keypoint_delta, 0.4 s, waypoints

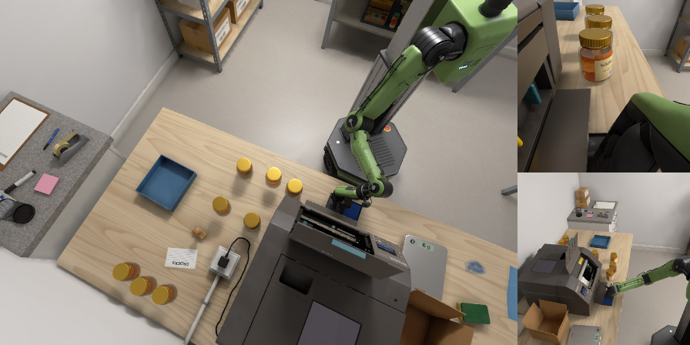R 303 1150 271, -21 87 -45, -71 18 68, 0, tips 21 44 80, 17 48 125, 6 44 74, -10 41 66. Base. Camera 1172, -2 94 35, 100 2 0

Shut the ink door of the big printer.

R500508495489491489492493491t500500500i500500500m500500500r500499501 B500500500
